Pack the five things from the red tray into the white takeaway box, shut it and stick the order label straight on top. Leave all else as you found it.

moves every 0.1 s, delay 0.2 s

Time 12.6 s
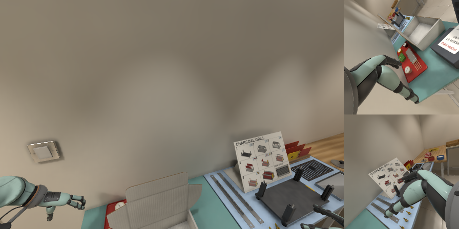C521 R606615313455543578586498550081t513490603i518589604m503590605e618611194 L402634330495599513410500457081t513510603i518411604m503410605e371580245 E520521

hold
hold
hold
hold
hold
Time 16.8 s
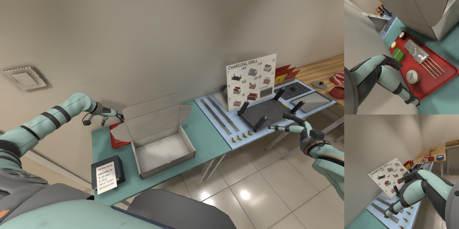C549 R599602322450543576583498556081t513490603i518589604m503590605e619599206 L421653361484599504410487459080t513513602i518421605m503420605e387590284 E516549

L503519501t500491501
L501505499t500494501i500503501m500502500
L500499498501500500500t500487501i500509501m500505500
L500498499t500499500i500500501m500499500
Li500497500m500499500
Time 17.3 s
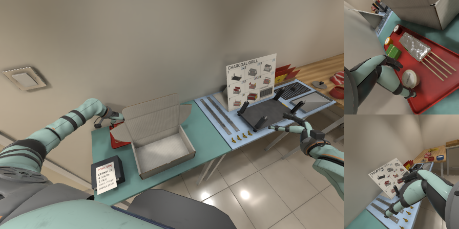C549 R599602322450543576583498556081t513490603i518589604m503590605e619599206 L423662363482598505409486460062t513498605i518425606m503423605e393595287 E516549

Li500495499
Lm500499500
L500497499
hold
hold
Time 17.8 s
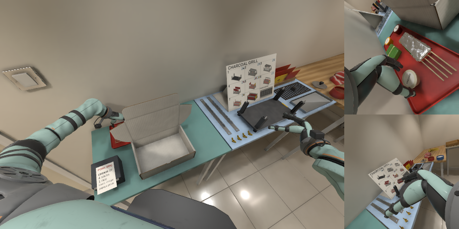C549 R599602322450543576583498556081t513490603i518589604m503590605e619599206 L423662363482598505409486460065t513499605i518422605m503422605e393595287 E516549

hold
L500508499t500495500i500506500m500505500
L500516499
L500514499t500495500i500506500m500505500
L501509499t500495500i500506500m500505500
